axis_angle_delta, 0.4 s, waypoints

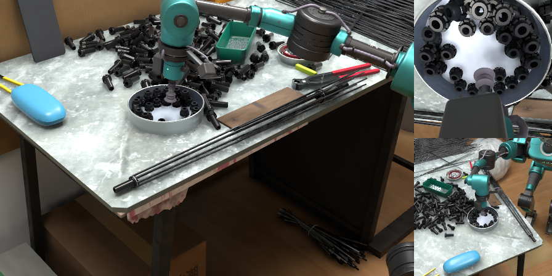R 692 -209 728, 12 2 -99, -49 -87 -7, 40. Camera 549 895 1344, 5 -84 -54, -100 -7 1

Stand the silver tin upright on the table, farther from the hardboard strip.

position: 0.1 0.0 -3.5; rotation: 0.89 -0.45 0.02 0.3; gripper: 0.0
